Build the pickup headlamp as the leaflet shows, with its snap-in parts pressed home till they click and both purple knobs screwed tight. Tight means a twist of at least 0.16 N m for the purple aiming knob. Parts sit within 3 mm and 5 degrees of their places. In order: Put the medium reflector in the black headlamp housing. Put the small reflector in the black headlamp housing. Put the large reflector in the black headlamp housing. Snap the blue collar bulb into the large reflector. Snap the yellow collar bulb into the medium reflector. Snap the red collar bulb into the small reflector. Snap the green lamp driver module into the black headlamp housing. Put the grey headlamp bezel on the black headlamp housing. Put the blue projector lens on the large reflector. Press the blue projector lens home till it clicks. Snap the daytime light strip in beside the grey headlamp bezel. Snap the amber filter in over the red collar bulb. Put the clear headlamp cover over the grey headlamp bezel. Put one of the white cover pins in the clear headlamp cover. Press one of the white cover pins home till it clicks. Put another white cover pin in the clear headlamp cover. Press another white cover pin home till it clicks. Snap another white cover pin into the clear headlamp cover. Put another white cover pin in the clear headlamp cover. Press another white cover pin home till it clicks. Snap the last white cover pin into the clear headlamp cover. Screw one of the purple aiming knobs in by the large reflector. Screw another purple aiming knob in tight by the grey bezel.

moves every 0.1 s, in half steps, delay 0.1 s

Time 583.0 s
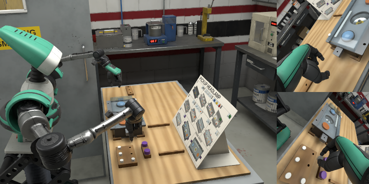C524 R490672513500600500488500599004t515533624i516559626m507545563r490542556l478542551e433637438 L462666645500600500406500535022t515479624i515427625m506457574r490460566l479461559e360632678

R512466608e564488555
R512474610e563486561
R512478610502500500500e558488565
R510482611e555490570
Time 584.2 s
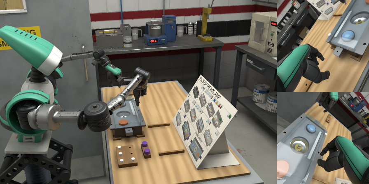C524 R498665579499600499487501599004t515533624i516559626m507545562r490543556l478542551e461631486 L462666645500600500406500535022t515479624i515427625m506457574r490460566l479461559e360632678

R506546548
R505532519
R501514504
hold
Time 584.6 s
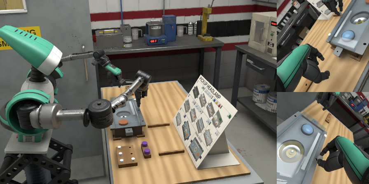C524 R499672586499600500487500599004t515533624i516559626m507545562r490543556l478542551e461634492 L462667645500600500406500535022t515479624i515427625m506457574r490460566l479461559e360632678

hold
hold
R500506502498500500500
R500510502494500499500
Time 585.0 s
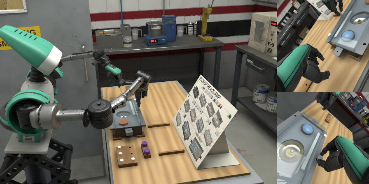C524 R499672586500600500488500599004t515533624i516559626m507545562r490543556l478542551e461634492 L462667645500600500406500535022t515479624i515427625m506457574r490460566l479461559e360632678

R498514502t502508498i501492497
R498512500
R500514500
R500512500
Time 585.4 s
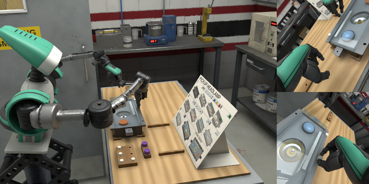C524 R498675586500600497487503599004t516533624i516559625m507545562r490543556l478542551e462635493 L462667645500600500406500535022t515479624i515427625m506457574r490460566l479461559e360632678

R500508500
hold
hold
R500508500t501512496i502489496
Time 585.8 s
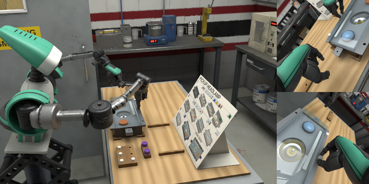C524 R498675586500600497487503599004t516533624i516559625m507545562r490543556l478542551e462635493 L462666645500600500406500535022t515479624i515427625m506457574r490460566l479461559e360632678

R500514498t501514495i502487495
R500518498t501515495
R500518500
R500516500t501514496
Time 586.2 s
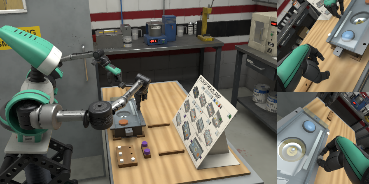C524 R498677586500600498488502599003t516534624i516558625m507545562r490543556l478542551e462636493 L462666645500600500406500535022t515479624i515427625m506457574r490460566l479461559e360632678

R500518500
hold
R502516498
hold
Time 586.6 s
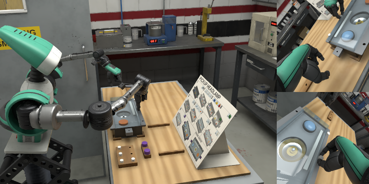C524 R498677586501600498487502599003t516534624i516558625m507545562r490543556l478542551e462637492 L462666645501600500406501535022t515479624i515427625m506457574r490460566l479461559e360632678

hold
R502508498t500507498i501493498
R502504498t500499500i500499500
R500502498i500501500
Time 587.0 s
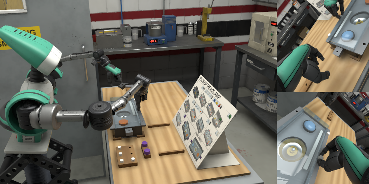C524 R498677586500600498487502599004t516533624i516559625m507545562r490543556l478542551e462637493 L462667645500600500406500535022t515479624i515427625m506457574r490460566l479461559e360632678

R500500498t500498500i500501500
R500488498t500498500i500502500
R500476498t500498500i500502500
R501472496
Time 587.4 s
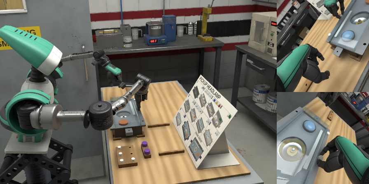C524 R499675586500600497488503599008t516531624i516561625m507545562r490543556l478542551e462636493 L462666645500600500406500535022t515479624i515427625m506457574r490460566l479461559e360632678

R501478492t500499500i500502500m500500502r500499502l500499501
R505488481t499499500i499502500m500497504r500496504l501498505e499488484
R507496471t499498500i499502500m500498507r500499505l500499504
R506504477i499502500m500497506r500499503l501498504
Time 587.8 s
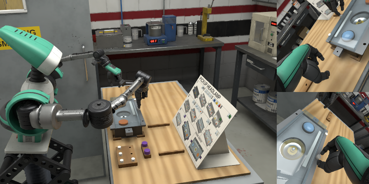C524 R499672582500600497488503599009t515529624i515564625m507543566r490540559l478540554e461634490 L462667645500600500406500535022t515479624i515427625m506457574r490460566l479461559e360633678

R502508490m500501507r500501505l500499504
R500514500l501499504
R502518500
R502520500m499500502r500500502
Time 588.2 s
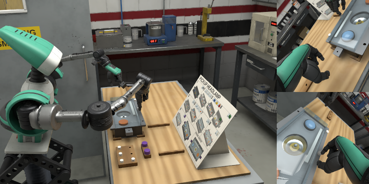C524 R500674581500600498487502599011t515528624i515564625m507544573r490541564l479539559e461635489 L462666645500600500406500535022t515479624i515427625m506457574r490460566l479461559e360633678

R502524498l500500501
Ri500502501r500499501
Rr500499501
R502516498
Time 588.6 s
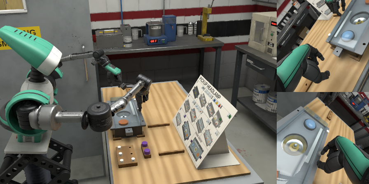C524 R500675582500600499488501599010t515528624i516563625m506543574r490540566l479539559e461636489 L462666645500600500406501535022t515479624i515427625m506457574r490460566l479461559e360633678

Ri499503501
Ri499504502
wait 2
R501488494t500499500i499506501
R501464484i499507501
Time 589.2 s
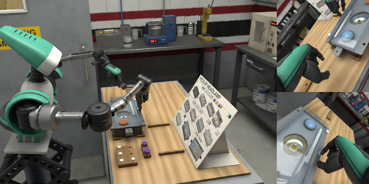C524 R500675581500600498487502599011t515528624i515565626m506543574r490540566l479539559e461636489 L462666645500600500406500535022t515479624i515427625m506457574r490460566l479461559e360633678

R496452453i499504500
R490462415i500499499e486484427
R488478390e477494407
R489492387500500500500e471502406
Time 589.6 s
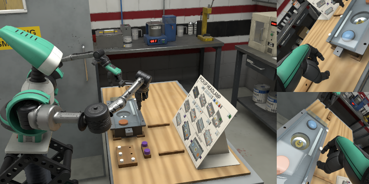C524 R499667567500600498488502599013t515527624i515567625m506543574r490540566l479539559e459633476 L462666645500600500406501535022t515479624i515427625m506457574r490460566l479461559e360633678

R490500389i500499500e465508409
R490506389e460510414
R490504389e457508420
R488506389500500500500e452508423
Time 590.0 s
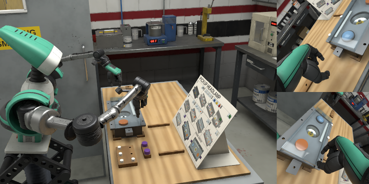C524 R497668545500600498488502599012t515527624i515566625m506543574r490540566l479539559e451634458 L462666645500600500406501535022t515479624i515427625m506457574r490460566l479461559e360632678

R490510389e449510429
R490510389e446508434
R490514389e442506437
R490516391
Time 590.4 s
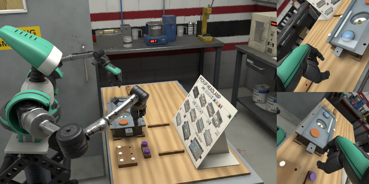C524 R494670523501600499488501599012t515527624i515566625m506543574r490540566l479539559e440636444 L462667645500600500406500535022t515479624i515427625m506457574r490460566l479461559e360633678

R490520391
R490524393502500500500
R489532395
R492538403
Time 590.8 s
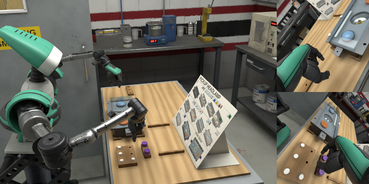C524 R492675501501600500488500599012t515527624i515566625m506543574r490540566l479539559e428638435 L462666645500600500406500535022t515479624i515427625m506457574r490460566l479461559e360633678

R494548428
R497552455
R499546480
R501534494
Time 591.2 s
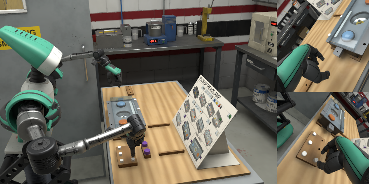C524 R491683490500600500488500599012t515527624i515566625m506543574r490540566l479539559e423639432 L462666645500600500406500535022t515479624i515427625m506457574r490460566l479461559e360633678

R500526500
R500520500
R500514500
R500510500
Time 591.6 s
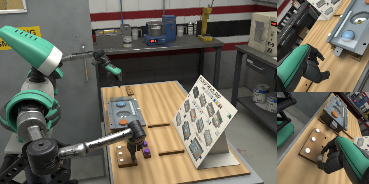C524 R491689490500600500488500599012t515527624i515566625m506543574r490540566l479539559e422640432 L462666645500600500406500535022t515479624i515427625m506457574r490460566l479461559e360633678

hold
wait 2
Rt500501500i500497500
Rt500504500i500495500
Ri500495500
